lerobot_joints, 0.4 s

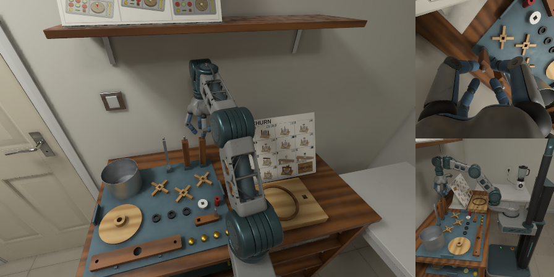R joints 7 -12 33 52 0 95 -85, 677 18 238, 0 0 -100, 0 100 0, 40, tips 0 -29 157, 30 0 158, 0 29 158, -29 0 158. Torso joints 584. Base. Head -13 38. Camera 24 144 709, 77 -18 -62, -23 -97 0
{"j1.pos": 7.3, "j2.pos": -12.2, "j3.pos": 32.9, "j4.pos": 51.7, "j5.pos": 0.0, "j6.pos": 95.4, "j7.pos": -85.0, "grip.pos": 25, "thumb_x.pos": 0.0, "thumb_y.pos": -29.2, "thumb_z.pos": 157.4, "index_x.pos": 30.0, "index_y.pos": 0.0, "index_z.pos": 157.7, "middle_x.pos": 0.0, "middle_y.pos": 29.3, "middle_z.pos": 157.7, "ring_x.pos": -29.3, "ring_y.pos": 0.0, "ring_z.pos": 157.7, "t1.pos": 583.8, "forward.pos": 0.0, "left.pos": 0.0, "turn_left.pos": 0.0, "pan.pos": -13.1, "tilt.pos": 38.0}

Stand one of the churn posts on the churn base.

{"j1.pos": 8.8, "j2.pos": -14.2, "j3.pos": 32.7, "j4.pos": 61.1, "j5.pos": 0.0, "j6.pos": 86.2, "j7.pos": -84.6, "grip.pos": 24, "thumb_x.pos": 0.0, "thumb_y.pos": -29.1, "thumb_z.pos": 157.5, "index_x.pos": 29.9, "index_y.pos": 0.0, "index_z.pos": 157.7, "middle_x.pos": 0.0, "middle_y.pos": 29.2, "middle_z.pos": 157.8, "ring_x.pos": -29.2, "ring_y.pos": 0.0, "ring_z.pos": 157.8, "t1.pos": 583.8, "forward.pos": 0.2, "left.pos": 0.0, "turn_left.pos": 0.0, "pan.pos": -12.9, "tilt.pos": 38.0}
